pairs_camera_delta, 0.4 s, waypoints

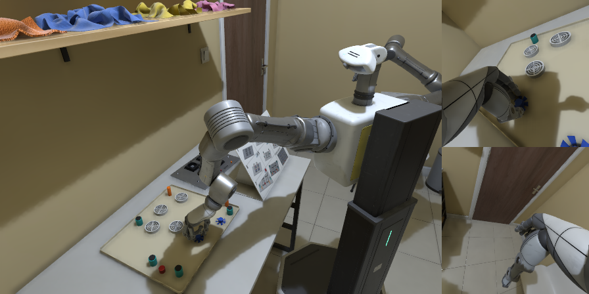R 802 -368 1503, 5 87 49, -46 -42 79, 104, tips 9 -10 133, 25 112 135, 7 113 135, -11 113 131. L -87 331 1025, 4 87 49, 94 -20 27, 27, tips 15 -29 134, 26 -73 135, 7 -72 135, -11 -43 71. Base. Camera 819, -5 -87 -49

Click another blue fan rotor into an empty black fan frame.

R: position x=+1 y=+0 z=+0 rotation rx=+0.1 ry=+0.0 rz=+0.0 | L: position x=+0 y=+5 z=+3 grip=-1 thumb thumb_x=+0 thumb_y=+0 thumb_z=+0 index index_x=+0 index_y=+1 index_z=+0 middle middle_x=+0 middle_y=+0 middle_z=+0 ring ring_x=+0 ring_y=+0 ring_z=-1 | base forward=+0 left=+0 turn_left=+0.0
